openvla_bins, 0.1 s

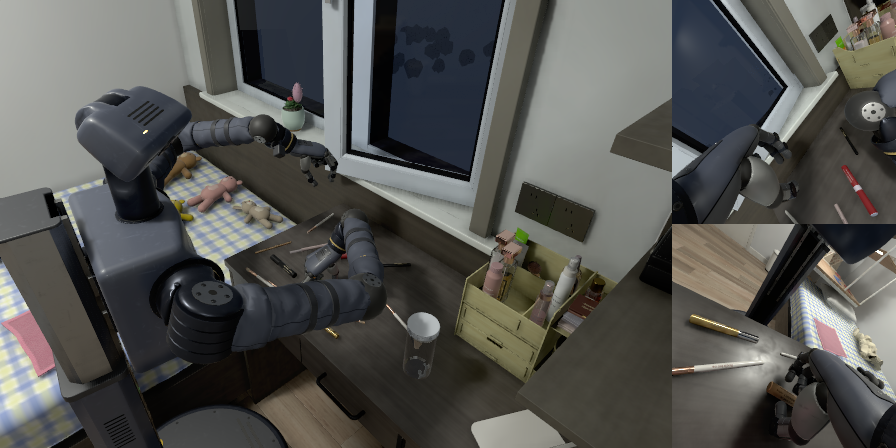R -43 184 1252, 0 81 59, -93 22 -30, 17, tips 17 24 106, 17 69 108, 7 43 74, -10 41 64, -22 40 58. L -38 -127 1274, 25 75 61, -94 35 -5, 31, tips 15 -24 125, 24 -70 126, 6 -70 126, -10 -40 66, -21 -39 60. Base. Camera 880, 0 -82 -57

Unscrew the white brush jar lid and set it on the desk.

128 120 122 128 128 128 46 128 128 128 128 128 128 128 128 128 128 128 129 128 128 128 128 128 128 128 128 128 83 128 128 128 128 128 128 128 128 128 128 128 128 128 128 128 128 128 128
